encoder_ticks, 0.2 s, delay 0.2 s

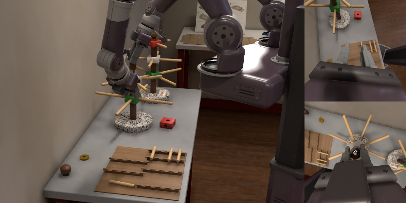R joints -10 41 33 59 33 32 -69, 600 -28 300, 26 34 -90, 80 -59 1, 29. L joints 32 27 44 97 65 47 8, 383 216 272, 21 -65 -73, -97 -21 -10, 34. Torso joints 872. Base. Camera -474 1156 763, 58 -72 -38, -77 -63 1
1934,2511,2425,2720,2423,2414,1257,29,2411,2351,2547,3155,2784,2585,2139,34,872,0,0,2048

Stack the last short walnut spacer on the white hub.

1934,2555,2450,2691,2464,2379,1211,19,2412,2350,2548,3156,2784,2585,2139,34,872,0,0,2048
